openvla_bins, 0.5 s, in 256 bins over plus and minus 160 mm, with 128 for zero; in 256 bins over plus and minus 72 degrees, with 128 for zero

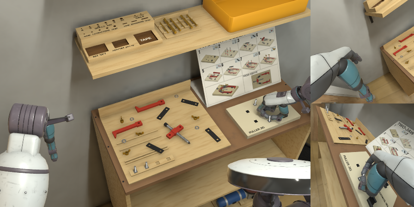R 499 63 1539, -1 68 73, -89 -34 30, 0, tips 24 44 133, 27 68 135, 9 55 81. L -340 114 1119, 2 69 72, 40 65 -64, 119, tips 22 14 152, 30 -130 154, 6 -130 154. Base. Camera 1195, -2 -69 -72

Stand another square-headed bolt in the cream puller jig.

130 129 128 129 126 129 0 128 128 128 128 128 128 128 128 128 128 128 128 128 128 128 255 128 128 128 128 128 128 128 128 128 128 128 128
